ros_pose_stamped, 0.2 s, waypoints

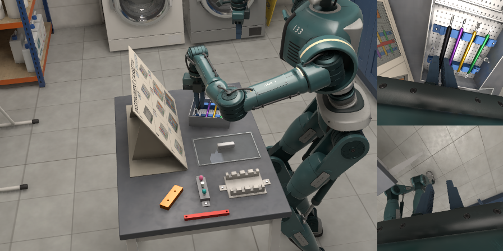R 292 -387 952, -1 0 -100, -14 -99 0, 26. L 454 22 881, 0 0 -100, -99 13 0, 7. Base. Camera 385 1587 1968, 6 -79 -60, -100 -3 -5
right_pose: {position: {x: 0.2925, y: -0.3871, z: 0.9516}, orientation: {x: 0.998, y: -0.071, z: -0.003, w: 0.002}}
right_gripper: {position: 0.0263}
left_pose: {position: {x: 0.4542, y: 0.0218, z: 0.8805}, orientation: {x: -0.658, y: 0.753, z: 0.001, w: 0.000}}
left_gripper: {position: 0.0068}
base: {forward: 0.0000, left: 0.0000, turn_left: 0.000}

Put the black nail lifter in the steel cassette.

left_pose: {position: {x: 0.4536, y: 0.0223, z: 0.8641}, orientation: {x: -0.658, y: 0.753, z: 0.000, w: 0.002}}
left_gripper: {position: 0.0000}
base: {forward: 0.0001, left: 0.0001, turn_left: 0.000}
